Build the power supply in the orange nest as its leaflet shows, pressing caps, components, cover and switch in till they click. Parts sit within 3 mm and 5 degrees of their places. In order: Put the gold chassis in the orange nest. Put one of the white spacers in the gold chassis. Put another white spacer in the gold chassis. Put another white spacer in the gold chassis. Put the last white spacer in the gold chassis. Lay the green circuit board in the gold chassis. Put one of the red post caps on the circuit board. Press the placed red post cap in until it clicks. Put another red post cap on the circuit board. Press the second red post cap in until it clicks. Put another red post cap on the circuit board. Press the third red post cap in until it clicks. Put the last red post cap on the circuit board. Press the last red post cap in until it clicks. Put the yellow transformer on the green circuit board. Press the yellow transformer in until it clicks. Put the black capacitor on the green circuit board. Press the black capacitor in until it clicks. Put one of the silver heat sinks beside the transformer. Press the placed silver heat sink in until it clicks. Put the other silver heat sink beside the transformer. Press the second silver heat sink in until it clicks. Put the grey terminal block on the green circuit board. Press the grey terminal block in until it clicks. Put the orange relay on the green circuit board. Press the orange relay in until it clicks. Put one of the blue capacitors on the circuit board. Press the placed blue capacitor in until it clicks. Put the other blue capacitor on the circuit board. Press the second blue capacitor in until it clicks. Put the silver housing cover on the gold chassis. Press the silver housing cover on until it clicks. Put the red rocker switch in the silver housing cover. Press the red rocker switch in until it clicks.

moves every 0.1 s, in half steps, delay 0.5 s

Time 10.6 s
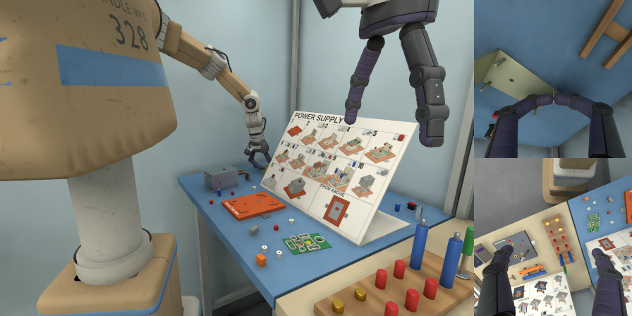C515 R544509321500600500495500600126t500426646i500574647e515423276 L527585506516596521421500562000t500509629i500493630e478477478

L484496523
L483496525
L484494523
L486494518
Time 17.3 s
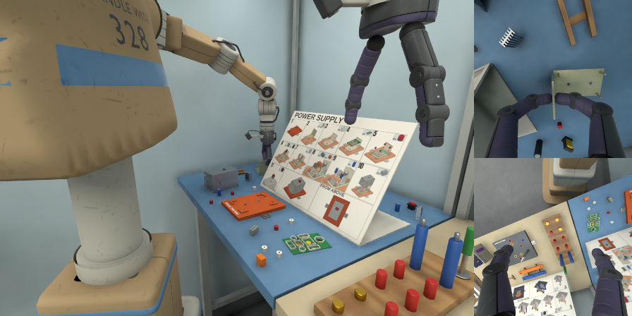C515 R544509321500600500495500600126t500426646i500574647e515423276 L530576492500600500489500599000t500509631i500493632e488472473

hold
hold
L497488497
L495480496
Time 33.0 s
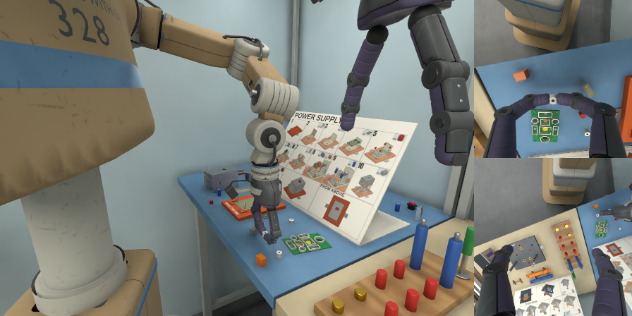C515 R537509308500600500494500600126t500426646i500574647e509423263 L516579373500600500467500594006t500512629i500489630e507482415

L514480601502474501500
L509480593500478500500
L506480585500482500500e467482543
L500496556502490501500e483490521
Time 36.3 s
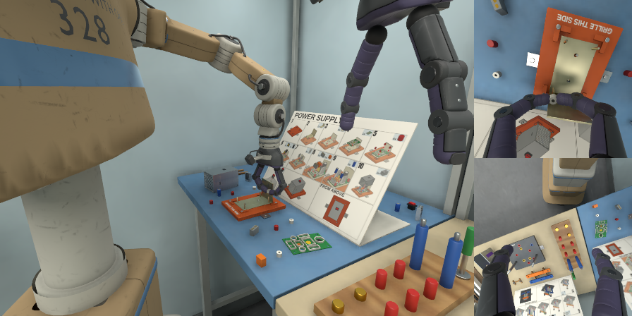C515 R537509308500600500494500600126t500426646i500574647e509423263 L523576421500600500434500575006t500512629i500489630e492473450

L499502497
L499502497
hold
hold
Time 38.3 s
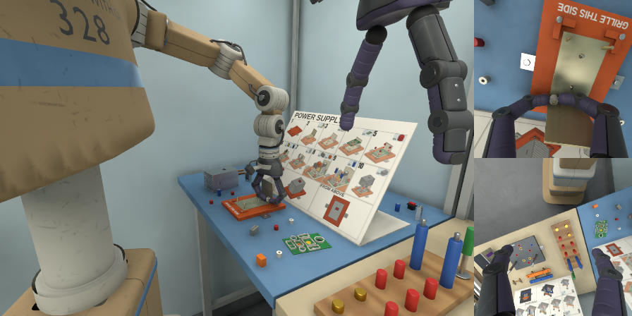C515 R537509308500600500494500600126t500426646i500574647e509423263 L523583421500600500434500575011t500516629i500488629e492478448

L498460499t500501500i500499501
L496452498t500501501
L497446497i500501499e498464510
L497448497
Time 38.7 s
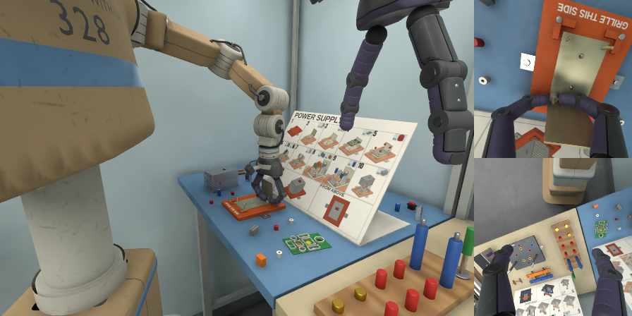C515 R537509308500600500494500600126t500426646i500574647e509423263 L523583421500600500434500575013t500515629i500486629e492477448

L499452493500500500500
L500460480t500503500i500498500
L508476449500496500500
L521494420500492500500
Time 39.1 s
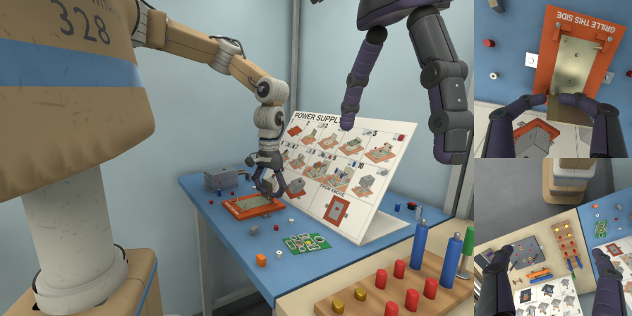C515 R537509308500600500494500600126t500426646i500574647e509423263 L523575421500600500434500575016t500516629i500483631e491472451

L537516407500490500500
L548530412500488500500
L546538432500490500500
L536540456
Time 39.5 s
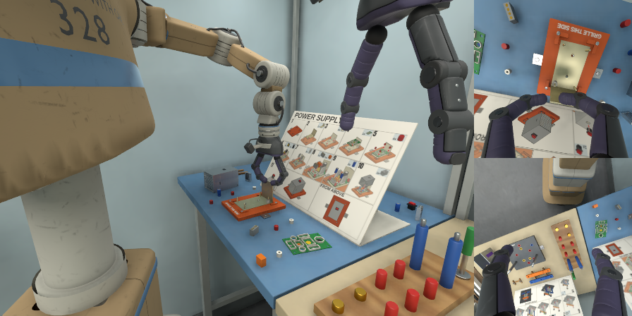C515 R537509308500600500494500600126t500426646i500574647e509423263 L523566418500600500433500575018t500518630i500483630e493468450

L517536479501498498500
L505526493
L498512499e501504492
L498502499
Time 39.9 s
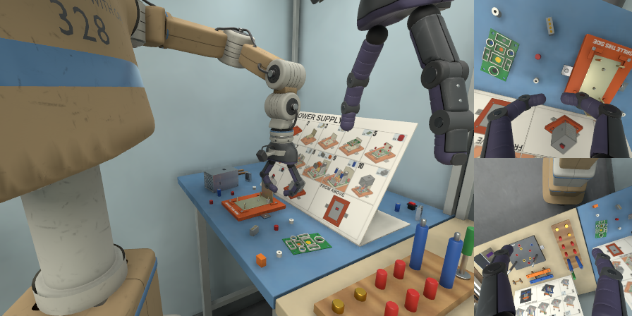C515 R537509308500600500494500600126t500426646i500574647e509423263 L532571400500600500428500569021t500519630i500482631e503474433

hold
hold
hold
hold
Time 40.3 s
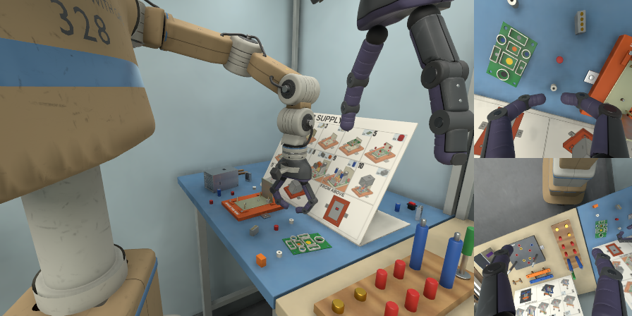C515 R537509308500600500494500600126t500426646i500574647e509423263 L536578396500600500427500568021t500519630i500482631e505478428

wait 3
L496502500
L496510500
L496518500
L496524498
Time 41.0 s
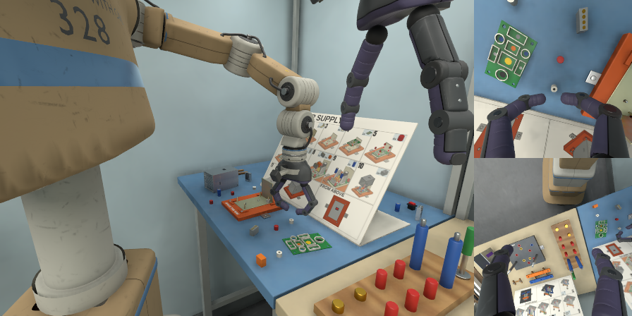C515 R537509308500600500494500600126t500426646i500574647e509423263 L536579396500600500427500568021t500519630i500482631e505477428

L496524498
L498520499t500494500i500505500
L498512499
L498506499t500494500i500505500
L498502499t500497500i500505500
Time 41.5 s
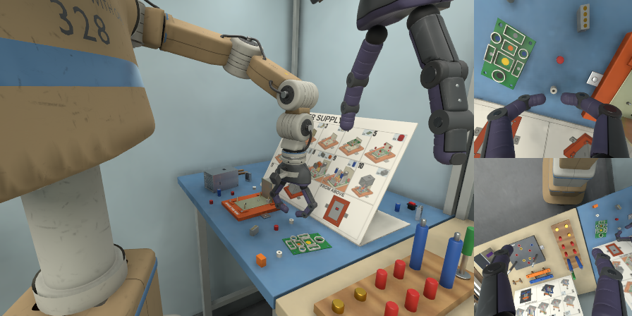C515 R537509308500600500494500600126t500426646i500574647e509423263 L535582397500600500427500568021t500519630i500482631e504480427

Lt500497500i500505500
Lt500502499i500501499
Lt500500498i500504497
L496498498t500498497i500506495
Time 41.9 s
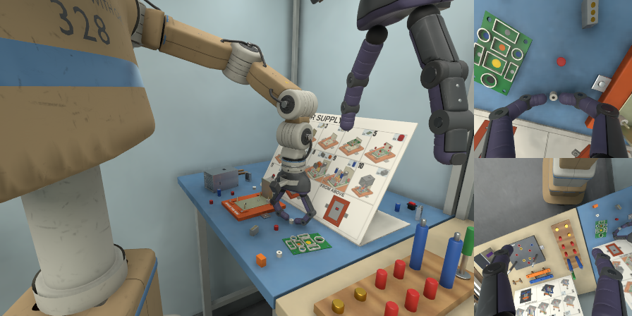C515 R537509308500600500494500600126t500426646i500574647e509423263 L536586397500600500427500568012t500514630i500485631e504482425

Lt500496497i500506496
L496498498t500495498i500506498
L498500499
hold
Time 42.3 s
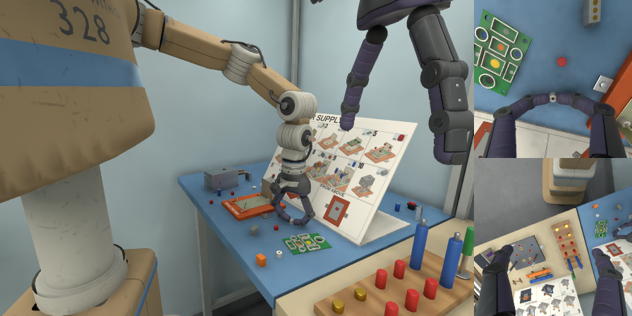C515 R537509308500600500494500600126t500426646i500574647e509423263 L536587397500600500427500568009t500514630i500488631e504483425

Li500507497
hold
Lt500496499
L496496498
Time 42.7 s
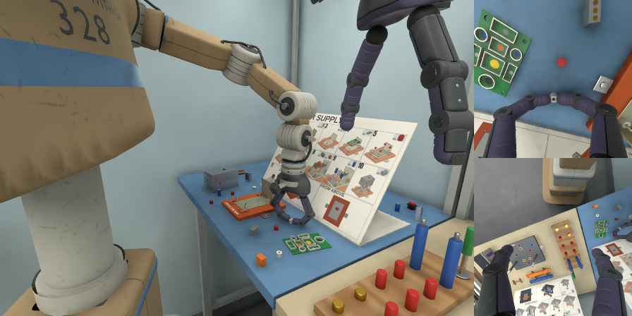C515 R537509308500600500494500600126t500426646i500574647e509423263 L536587396500600500427500568007t500513628i500489629e504483425

L496490498
L496484498
L495474502
L489466506
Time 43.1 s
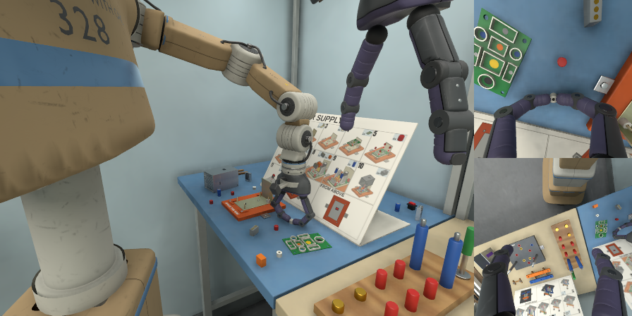C515 R537509308500600500494500600126t500426646i500574647e509423263 L536587396500600500427500568007t500513629i500489630e504483425

L466458518500496500500
L439452531500490500500
L419454538500486500500e464470576
L409462540499486502500e459474572
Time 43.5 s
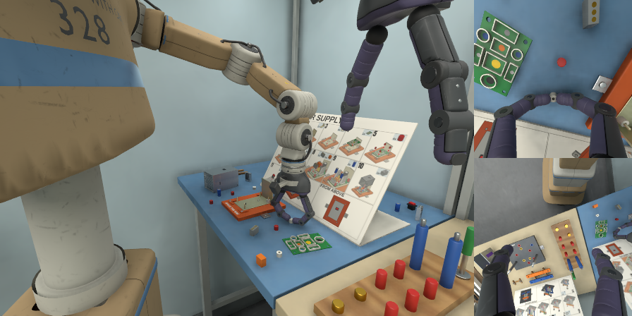C515 R537509308500600500494500600126t500426646i500574647e509423263 L535585396500600500427500568007t500513629i500489630e504481427

L408472539499486502500e455482566
L413484537499486502500
L435498527499490502500
L456510516501494503500
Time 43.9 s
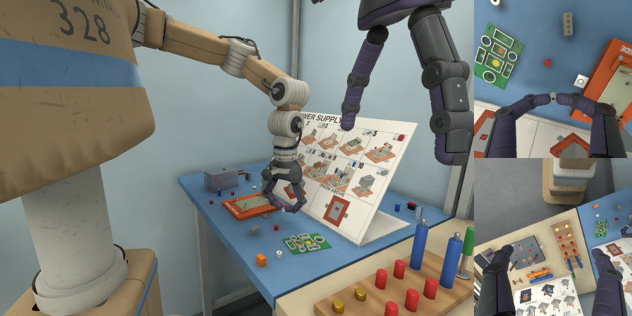C515 R537509308500600500494500600126t500426646i500574647e509423263 L527577401501600500424501565007t500513629i500489630e499476440

L477516508
L491518501
hold
L497502497
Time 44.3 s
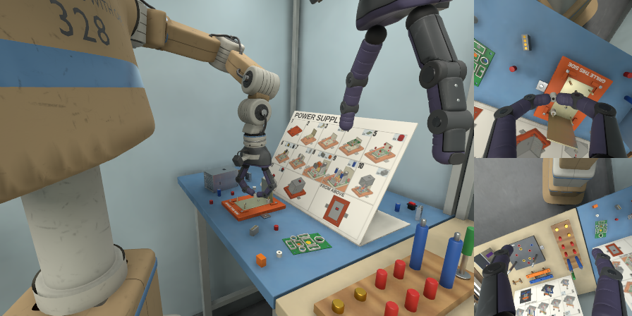C515 R537509308500600500494500600126t500426646i500574647e509423263 L509572410501600499418501557007t500513629i500489630e490474452

hold
L498498499
hold
hold
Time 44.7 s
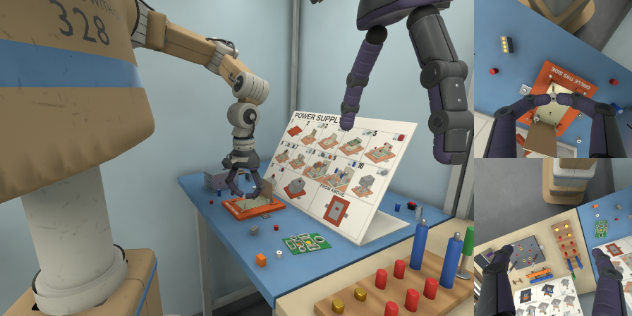C515 R537509308500600500494500600126t500426646i500574647e509423263 L505576412500600500417500555007t500513629i500489630e488476453

hold
hold
hold
hold
hold
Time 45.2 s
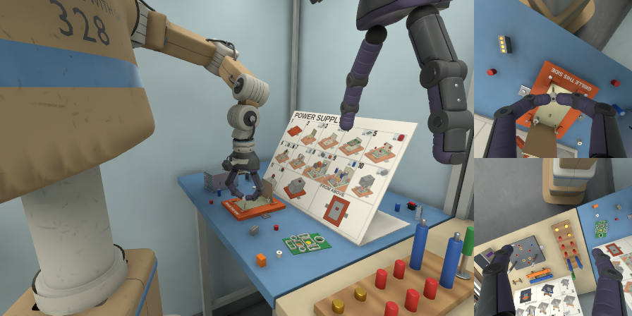C515 R537509308500600500494500600126t500426646i500574647e509423263 L505576412500600500417500555007t500513629i500489630e488476453

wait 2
L498502499
L498506499
L498508499
L499506497
L499504497
L499504497
L496504498
L496502498
hold
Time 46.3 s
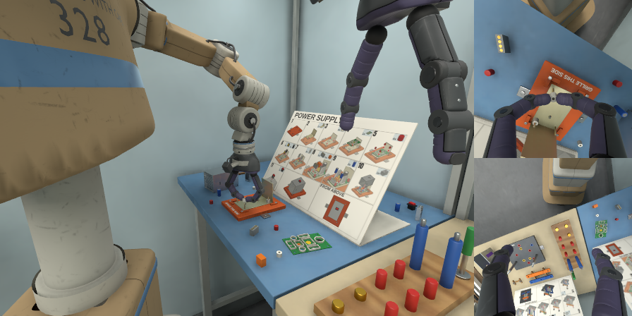C515 R537509308500600500494500600126t500426646i500574647e509423263 L505578412500600500417500555007t500513629i500489630e488477452

hold
hold
L499504497
L499512497
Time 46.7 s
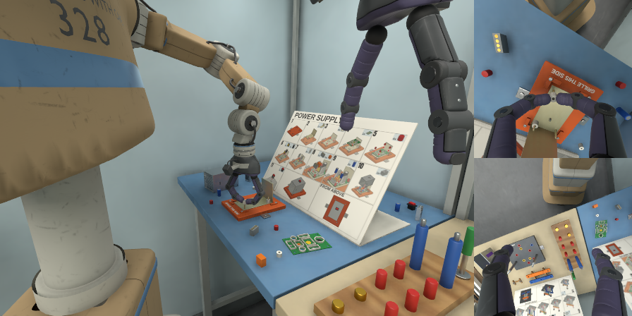C515 R537509308500600500494500600126t500426646i500574647e509423263 L505579412500600500417500555007t500513629i500489630e488478452

L498512499
L498506499i500506498
L497504497t500499499i500502499
Lt500501500i500499500
Lt500504500i500497500
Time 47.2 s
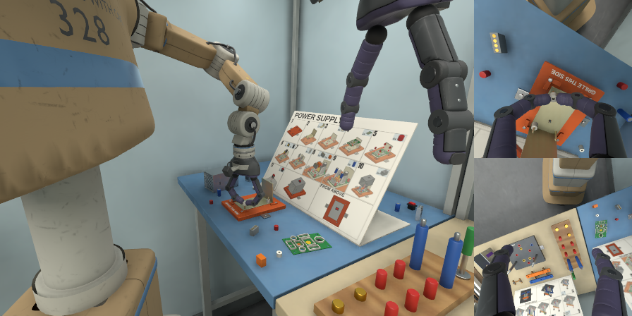C515 R537509308500600500494500600126t500426646i500574647e509423263 L505581412500600500417500555007t500513629i500489630e488478452

Li500497500
hold
Li500498500
Li500498500
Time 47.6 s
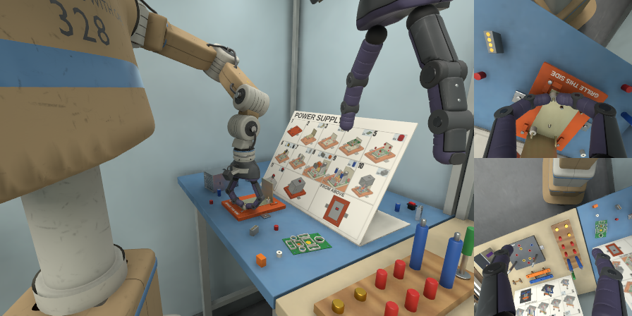C515 R537509308500600500494500600126t500426646i500574647e509423263 L505583412500600500417500555008t500513630i500489631e488480451

hold
L498496499t500500501
L498486499
L499474497
L500464494
L503462484500502500500t500503500i500497500
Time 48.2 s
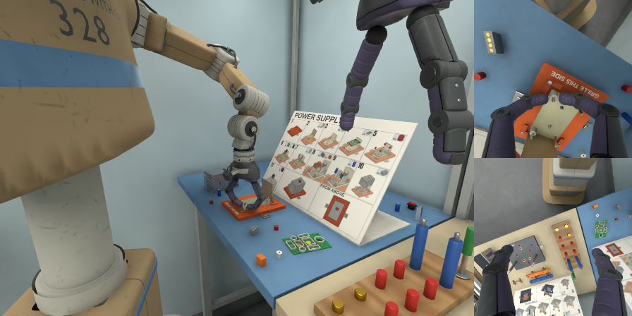C515 R537509308500600500494500600126t500426646i500574647e509423263 L505583412500600500417500555015t500517629i500485631e488480451

L515464454500506500500
L527470425500510500500t500502500e558486440
L535478402500516500500e567494418
L536486394501520498500e563500407
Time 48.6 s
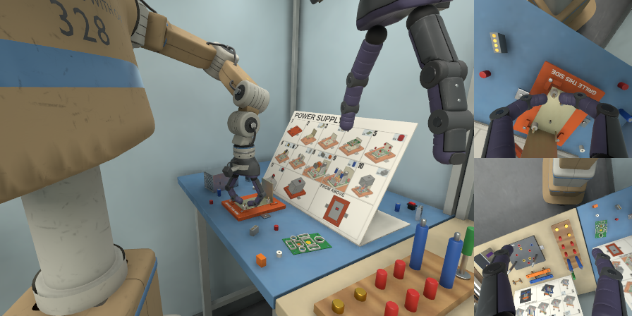C515 R537509308500600500494500600126t500426646i500574647e509423263 L505579412500600500417500555016t500517630i500484631e488478452

L534494388500520500500
L534500388500520500500
L532504392500520500500
L530508402501518498500
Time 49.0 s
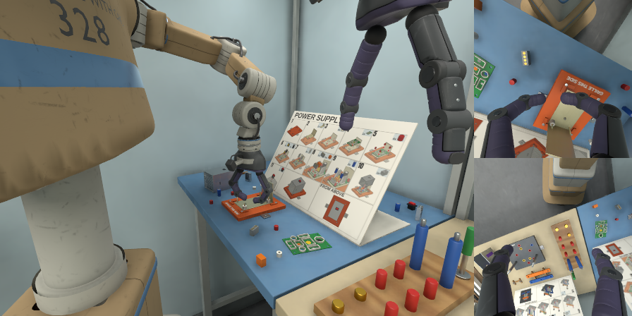C515 R537509308500600500494500600126t500426646i500574647e509423263 L511573398500600500421500561021t500519630i500482631e498475442

L524512421499514497500
L516516446498508499500
L509520473
L503520493501502498500
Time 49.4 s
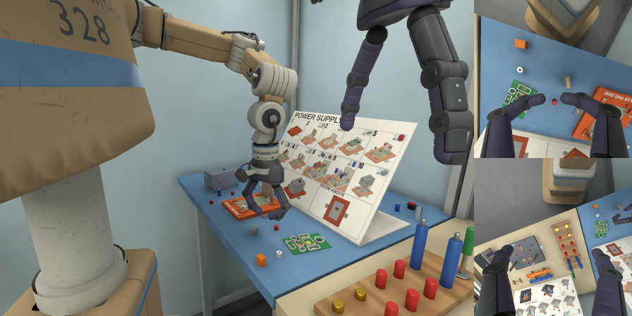C515 R537509308500600500494500600126t500426646i500574647e509423263 L518573375500600500431500572021t500519630i500482631e507477420

L499512502
hold
hold
hold
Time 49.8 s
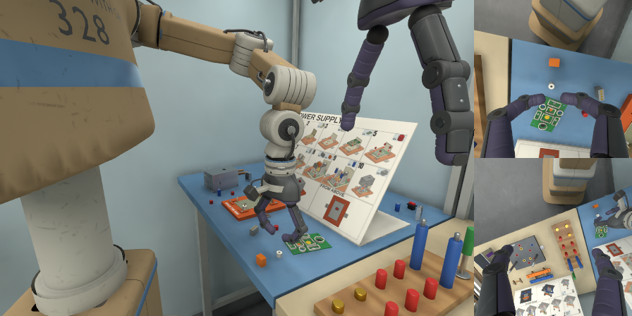C515 R537509308500600500494500600126t500426646i500574647e509423263 L522577362499600500436500577021t500519630i500481631e509480407

hold
hold
hold
L497498501
hold
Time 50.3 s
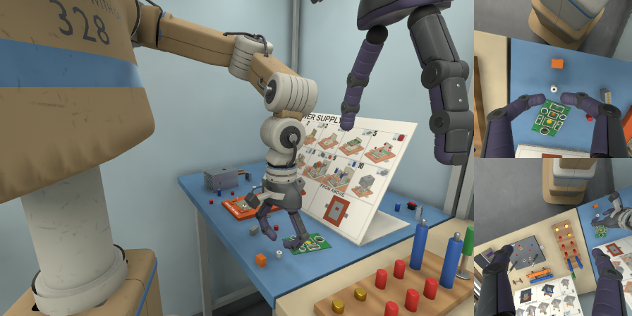C515 R537509308500600500494500600126t500426646i500574647e509423263 L522579363500600500436500577021t500519630i500481631e509482406

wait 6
L497504501
L497510501
L497518501
L498522499
L496524498
L496520500t500494500i500505500
L497514501
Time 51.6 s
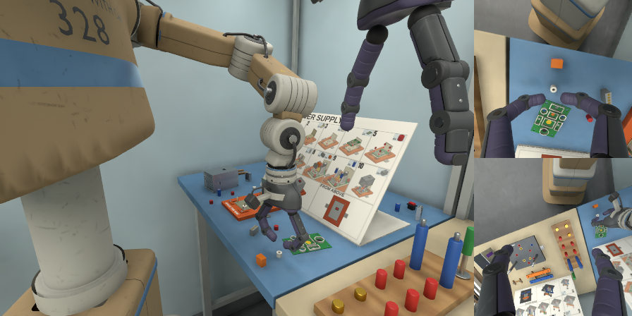C515 R537509308500600500494500600126t500426646i500574647e509423263 L522580363500600500436500577021t500519630i500481631e508482406

L497508501t500494500i500505500
Lt500496500i500505500
Li500505500
Lt500502499i500501499
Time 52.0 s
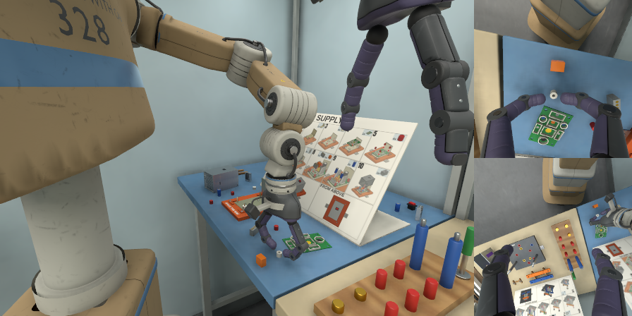C515 R537509308500600500494500600126t500426646i500574647e509423263 L522585363500600500436500577019t500518630i500482631e507486405

Lt500500498i500504497
Lt500498497i500506496
Lt500496497i500506496
L498500499t500495498i500507497
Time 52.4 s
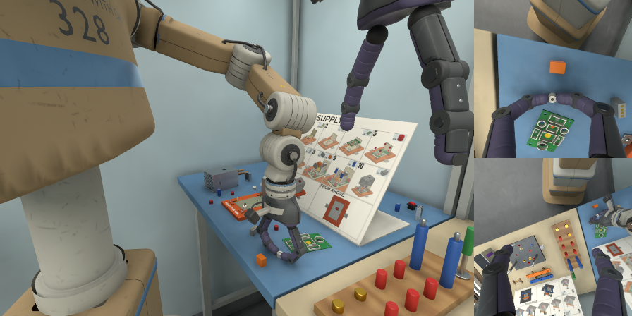C515 R537509308500600500494500600126t500426646i500574647e509423263 L522587363500600500436500577009t500512631i500487631e507487404

hold
L497500501i500506498
hold
Li500507497
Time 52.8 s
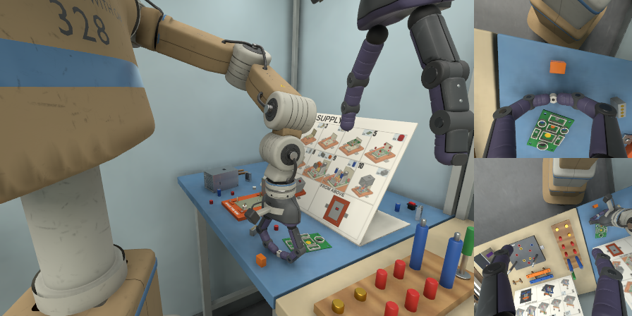C515 R537509308500600500494500600126t500426646i500574647e509423263 L522587363500600500436500577007t500513629i500489629e507487404

hold
hold
L498492499
L497484501
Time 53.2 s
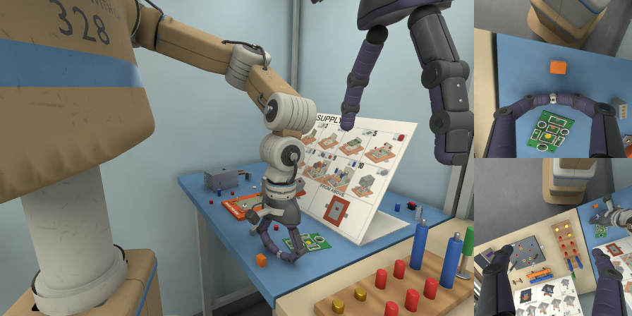C515 R537509308500600500494500600126t500426646i500574647e509423263 L522587363500600500436500577007t500512629i500489630e507487404

L497472503e506480507
L495464511500502500500e507470518
L491460537499508502500
L487458568499514502500
L485460593500518500500
L484464604500522500500
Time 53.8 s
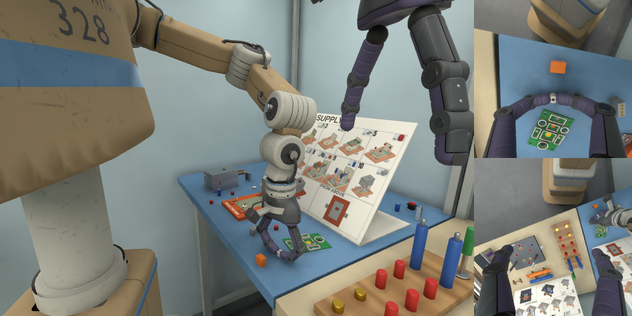C515 R537509308500600500494500600126t500426646i500574647e509423263 L522585363500600500436500577006t500512629i500489630e508485405

L485468609500526500500
L488468610500528500500e467458588
L490470606502526501500e461458581
L491470609501526503500
